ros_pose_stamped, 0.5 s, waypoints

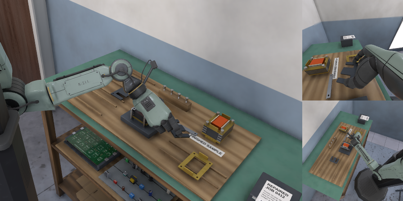R 75 -569 102, 15 -58 -80, -97 -25 0, 46, tips 20 13 149, 19 102 150, 8 54 76, -13 52 68. Base. Camera -632 -324 744, 79 -18 -59, -16 -98 9
pose: {position: {x: 0.0750, y: -0.5689, z: 0.1023}, orientation: {x: 0.751, y: -0.580, z: 0.251, w: 0.191}}
gripper: {position: 0.0459}
thumb: {thumb_x: 0.0203, thumb_y: 0.0128, thumb_z: 0.1488}
index: {index_x: 0.0194, index_y: 0.1017, index_z: 0.1498}
middle: {middle_x: 0.0080, middle_y: 0.0539, middle_z: 0.0761}
ring: {ring_x: -0.0133, ring_y: 0.0521, ring_z: 0.0678}
base: {forward: 0.0000, left: 0.0000, turn_left: 0.000}

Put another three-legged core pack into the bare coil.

pose: {position: {x: 0.0869, y: -0.5682, z: 0.1122}, orientation: {x: 0.865, y: -0.375, z: 0.306, w: 0.130}}
gripper: {position: 0.0309}
thumb: {thumb_x: 0.0212, thumb_y: 0.0418, thumb_z: 0.1448}
index: {index_x: 0.0223, index_y: 0.0711, index_z: 0.1456}
middle: {middle_x: 0.0080, middle_y: 0.0535, middle_z: 0.0763}
